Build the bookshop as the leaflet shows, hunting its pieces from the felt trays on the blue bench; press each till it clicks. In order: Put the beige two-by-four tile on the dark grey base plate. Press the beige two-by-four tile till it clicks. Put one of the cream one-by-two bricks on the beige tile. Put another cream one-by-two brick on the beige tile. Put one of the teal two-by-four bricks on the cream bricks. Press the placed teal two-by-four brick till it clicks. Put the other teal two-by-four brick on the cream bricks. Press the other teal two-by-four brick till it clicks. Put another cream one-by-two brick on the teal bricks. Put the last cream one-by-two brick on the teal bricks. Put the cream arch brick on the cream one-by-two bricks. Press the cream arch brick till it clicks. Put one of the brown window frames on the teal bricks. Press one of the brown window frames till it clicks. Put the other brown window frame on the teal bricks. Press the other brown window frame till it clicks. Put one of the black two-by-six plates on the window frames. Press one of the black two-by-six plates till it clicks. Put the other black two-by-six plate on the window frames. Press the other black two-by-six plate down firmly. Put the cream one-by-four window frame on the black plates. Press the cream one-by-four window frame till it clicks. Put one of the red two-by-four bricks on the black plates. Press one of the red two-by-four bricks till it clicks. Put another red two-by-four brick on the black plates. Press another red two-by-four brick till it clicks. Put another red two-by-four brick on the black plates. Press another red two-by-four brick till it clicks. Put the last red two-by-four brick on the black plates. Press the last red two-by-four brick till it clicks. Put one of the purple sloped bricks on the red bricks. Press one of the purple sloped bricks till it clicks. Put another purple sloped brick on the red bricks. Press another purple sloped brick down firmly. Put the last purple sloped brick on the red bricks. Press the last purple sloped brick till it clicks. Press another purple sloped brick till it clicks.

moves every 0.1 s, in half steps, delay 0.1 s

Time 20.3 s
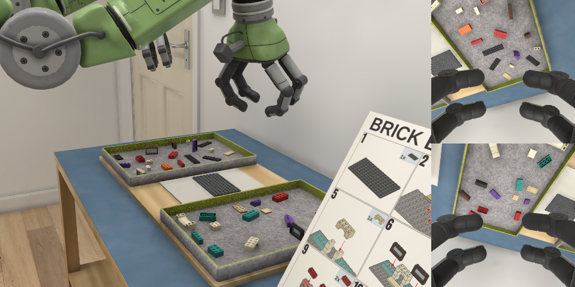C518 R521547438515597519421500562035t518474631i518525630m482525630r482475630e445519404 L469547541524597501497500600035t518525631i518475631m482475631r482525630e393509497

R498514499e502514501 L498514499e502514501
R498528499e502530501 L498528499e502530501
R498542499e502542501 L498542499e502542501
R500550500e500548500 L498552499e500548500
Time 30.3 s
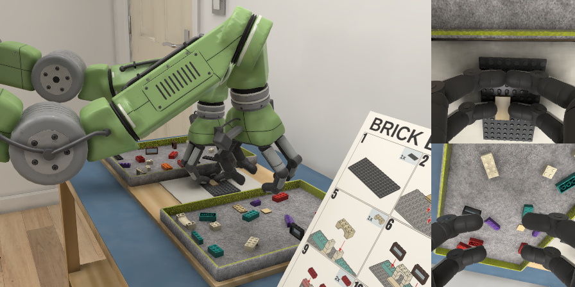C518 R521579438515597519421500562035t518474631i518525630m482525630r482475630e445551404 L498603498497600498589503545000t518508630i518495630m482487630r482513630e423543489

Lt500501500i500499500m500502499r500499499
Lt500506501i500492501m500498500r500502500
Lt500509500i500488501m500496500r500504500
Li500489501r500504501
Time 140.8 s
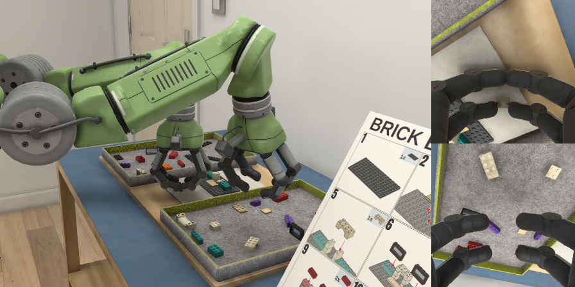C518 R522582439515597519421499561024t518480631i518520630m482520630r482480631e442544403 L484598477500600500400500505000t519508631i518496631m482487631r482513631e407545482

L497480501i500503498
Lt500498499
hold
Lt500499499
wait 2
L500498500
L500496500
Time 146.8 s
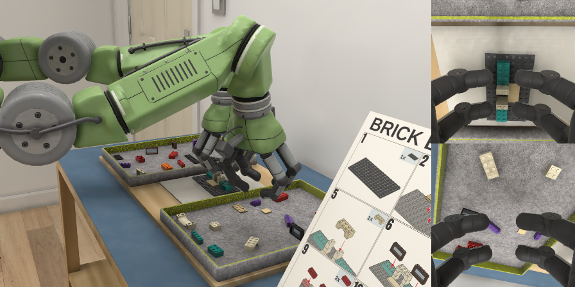C518 R521582439515597520421499561024t518480631i518520630m482520630r482480631e442544403 L507592488501600500411501455019t519518630i518483631m482483631r482517631e429533485

hold
hold
R494514490494488504500 L486492515503514499500t500502500i500497500m500497500r500503500
R492530480486476506500 L475484532504534497500
R491546473482470509500 L460478551507554495500i500498500
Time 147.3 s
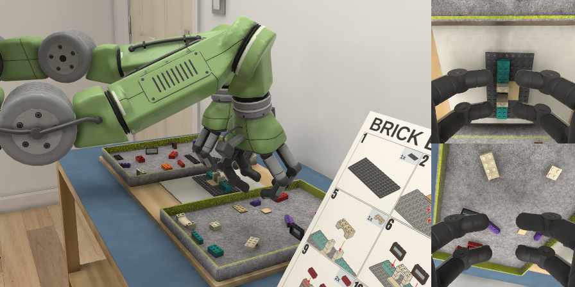C518 R521583438513597518419500559024t518480631i518520630m482520630r482480631e442544403 L506591489501600501410501457020t519518630i518482631m482482631r482517631e428533486

R491552473482470509500 L451474565510570494500
R491550478485476508500 L442474574512580495500
R492538485490482506500 L441476575511584497500
R493522492 L442480578511584497500
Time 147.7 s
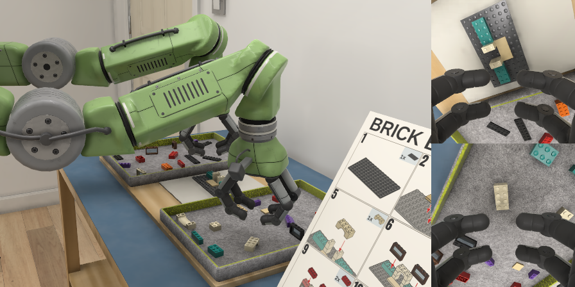C518 R520594433504600509409500542024t518480631i518520630m482520630r482480631e445546404 L498586501507600505400507502023t519520630i518480631m482480631r482520631e418538489

R496508498497496501500 L442482578512584495500
L443486576512582495500
L441488575513584496500
L443492576512584495500
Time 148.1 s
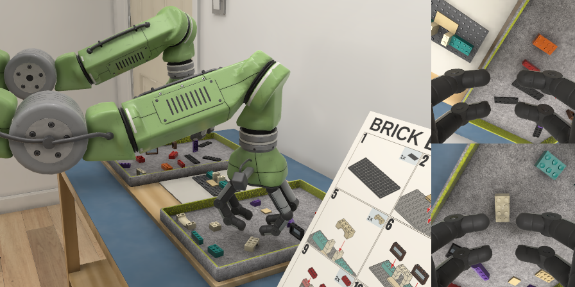C518 R519597432502600506407499538024t518480631i518520630m482520630r482480631e446547404 L486583517515599507419508558024t519520630i518480631m482480631r482520631e406544493

L443496576512584495500
R498498499 L444500575511580497500
L447500567511576497500
L459502553509560496500
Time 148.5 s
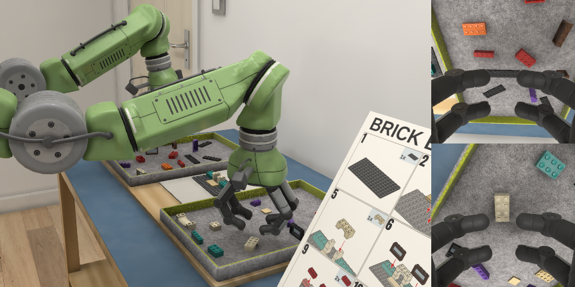C518 R519597432502600506407500538024t518480631i518520630m482520630r482480631e446547404 L475582533522598504464505593024t519520630i518480631m482480631r482520631e398549496

L472500537508542497500
L484500519504522500500
hold
hold
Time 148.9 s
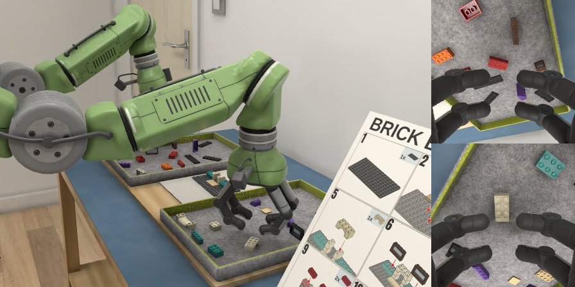C518 R519597432502600506407500538024t518480631i518520630m482520630r482480631e445547404 L469582541525597500496501600024t519520630i518480631m482480631r482520631e396551499

hold
hold
R500516500501502498500
R500532500
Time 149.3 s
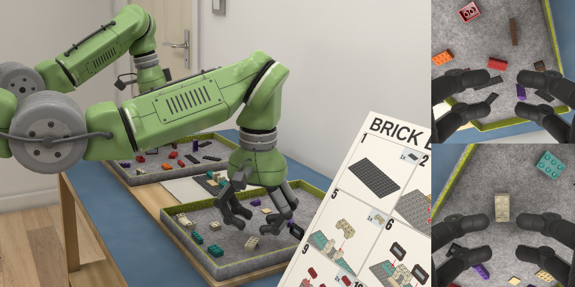C518 R519597432502600506407500538024t518480631i518520630m482520630r482480631e445547404 L469582541524597501496500600024t519520630i518480631m482480631r482520631e396551499

R498538499
R498528499
R498516499
hold
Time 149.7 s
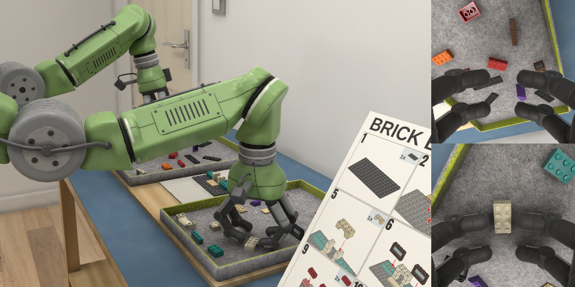C518 R519603432503600507408500539024t518480631i518520630m482520630r482480631e445550404 L469582541524597501496500600024t519520630i518480631m482480631r482520631e396551499

R498500499
Rt500503500i500498500m500497500r500503500
Rt500505500i500495500m500495500r500505500
Rt500505500r500505500
Rt500504500i500495500m500495500r500505500
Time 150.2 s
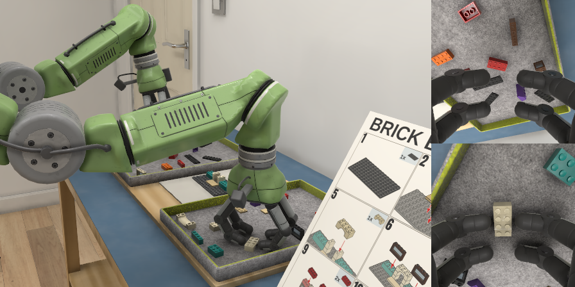C518 R519604432503600507408500539020t518483631i518518630m482518630r482482631e445550404 L469582541524597501496500600024t519520630i518480631m482480631r482520631e396551499

Rt500503500i500495500m500495500r500505500
Rt500498500i500500501m500495500r500505500
Ri500501500m500495500r500505500
Rm500495500r500505500
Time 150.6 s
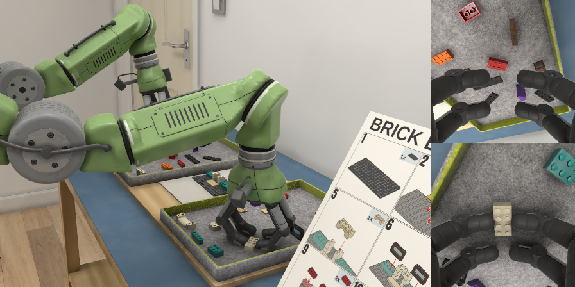C518 R519604432503600507408500539013t518486631i518515631m482512630r482488631e445550404 L469582541524597501496500600024t519520630i518480631m482480631r482520631e396551499

Rm500495500r500505500
Rm500495500r500505500
Rt500502500i500498500m500499500r500502499
Rt500505499i500494498m500496497r500504497
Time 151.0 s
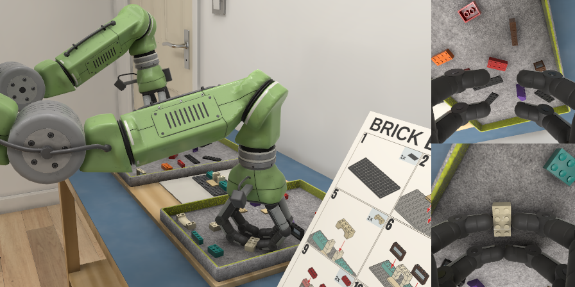C518 R519604432503600507408500539016t518484630i518515630m482507631r482494632e445550404 L469582541524597501496500600024t519520630i518480631m482480631r482520631e396551499

Rt500507497i500491496m500493495r500508494
Rt500507497i500491496m500492495
Ri500491496m500492496r500508495
R498494499
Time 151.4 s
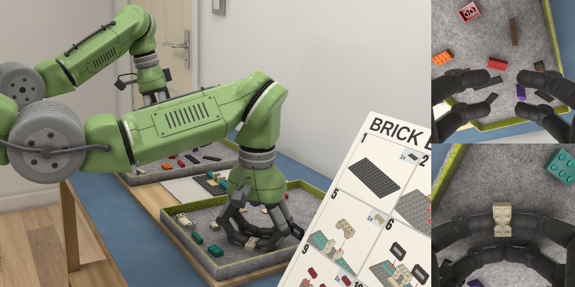C518 R519604432503600507408500539011t518486630i518513630m482506630r482495630e445550404 L469582541524597501496500600024t519520630i518480631m482480631r482520631e396551499

R498488499
R498478499
R498470499
R498464499
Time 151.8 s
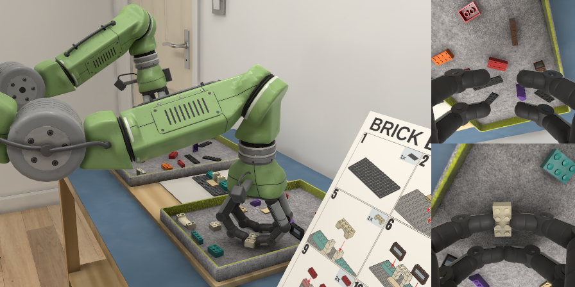C518 R519601432503600507408500539011t518486630i518513630m482506630r482495630e445550404 L469582541524597501496500600024t519520630i518480631m482480631r482520631e396551499

R498468499
R498480499
hold
R498498499
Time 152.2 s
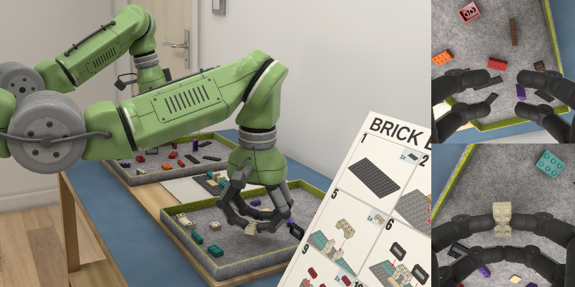C518 R519596432503600507408500539011t518486630i518513630m482506630r482495630e445547404 L469582541524597501496500600024t519520630i518480631m482480631r482520631e396551499

hold
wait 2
R494494520500494500500
R487490543500486500500
R480486570500474500500
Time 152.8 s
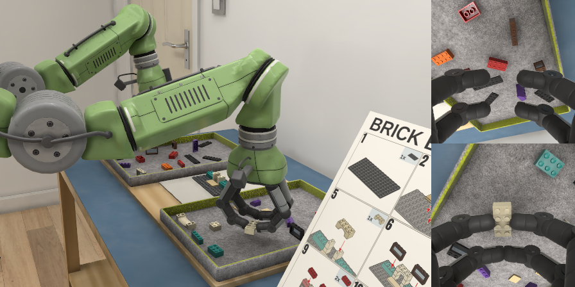C518 R519596433503600507407500538011t518486630i518513630m482506630r482495630e445547404 L469582541524597501496500600024t519520630i518480631m482480631r482520631e396551499

R473486592500464500500
R470486611500458500500
R468488619500456500500
R466492622500456500500
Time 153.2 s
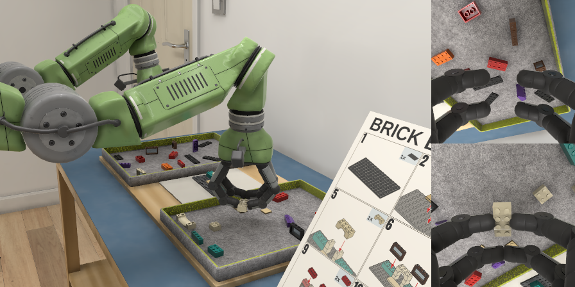C518 R514593451501600506401500516011t518486630i518513630m482506630r482495630e447545411 L469582541524597501496500600024t519520630i518480631m482480631r482520631e396551499

R465496621501456498500
R467502620503456499500
R468506619503456499500
R470510611502458501500
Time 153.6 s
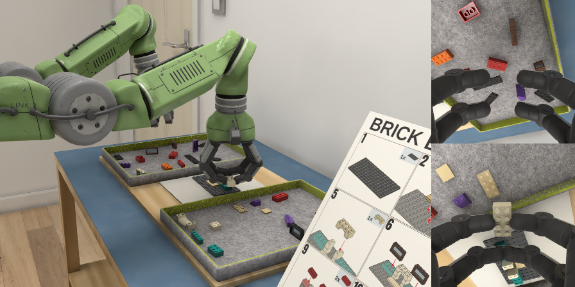C518 R508593476500600506401501484011t518486630i518513630m482506630r482495630e450543422 L469582541524597501496500600024t519520630i518480631m482480631r482520631e396551499

R471512600500462500500
R479512575501472498500
R485508551503482499500
R493504523503490499500
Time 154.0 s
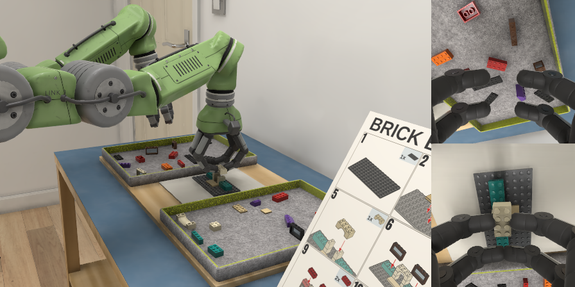C518 R502595496498600505409500459011t518486630i518513630m482506630r482495630e453540435 L469582541524597501496500600024t519520630i518480631m482480631r482520631e396551499

hold
hold
hold
hold
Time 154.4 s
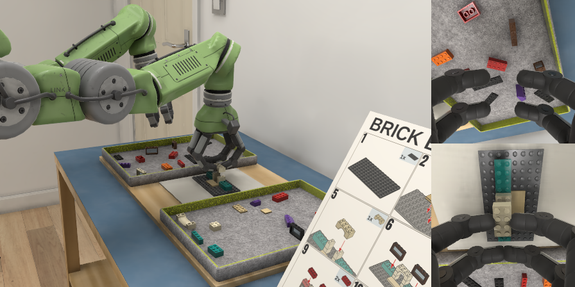C518 R502596500498600505411501455011t518486630i518513630m482506630r482495630e454540437 L469582541524597501496500600024t519520630i518480631m482480631r482520631e396551499

hold
R499498497
R500498496
hold
hold
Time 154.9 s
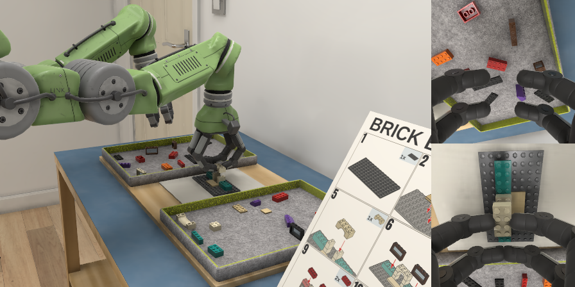C518 R502596499498600506411501455011t518486630i518513630m482506630r482495630e454540437 L469582541524597501496500600024t519520630i518480631m482480631r482520631e396551499

hold
R497506496
R497514496503500499500
R500512496
hold
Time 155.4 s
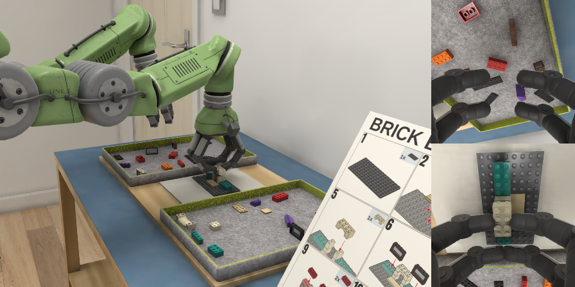C518 R502597499498600506411501455011t518486630i518513630m482506630r482495630e453541436 L469582541524597501496500600024t519520630i518480631m482480631r482520631e396551499

R497500496
R495500497
R496498500
R500498500
